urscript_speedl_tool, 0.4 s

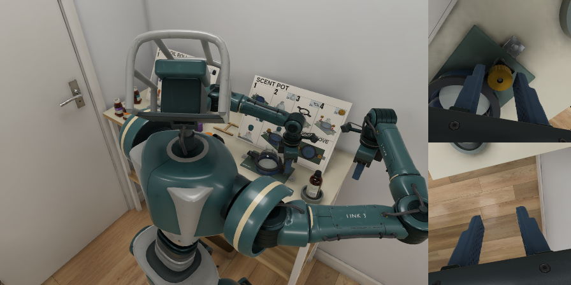R 461 683 659, 0 100 0, 60 0 80, 40. L 272 802 806, 1 100 -1, -14 -1 -99, 35. Base. Camera 855, -1 64 77, 100 2 0

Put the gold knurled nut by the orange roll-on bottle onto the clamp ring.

speedl(in_tool([0.000, 0.000, 0.000, 0.00, 0.00, 0.00]), a=5) # right
rq_move(162) # right
speedl(in_tool([0.000, 0.000, -0.042, 0.00, 0.00, -0.06]), a=5) # left
rq_move(171) # left
set_base([0.000, 0.000, 0.000])
